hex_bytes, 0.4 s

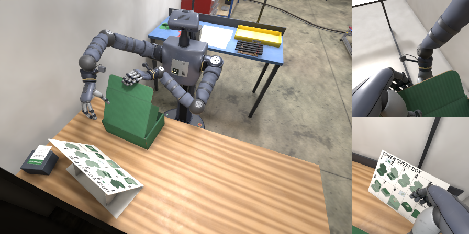R -356 644 585, 36 93 -11, -41 5 -91, 90, tips 15 -6 124, 21 100 126, 4 99 125, -13 100 121, -27 97 106. L -250 615 747, -70 37 -61, 17 92 37, 49, tips 15 -15 124, 21 -79 126, 4 -78 126, -13 -80 121, -27 -81 109. Base. Camera 962, 2 76 65, 100 -2 0

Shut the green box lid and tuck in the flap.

8008008008008008000E1800800800800800800800800800800800800800800800800800800800800800A9C8017CB8007FF85280080083C8008008458017F483D800800800800
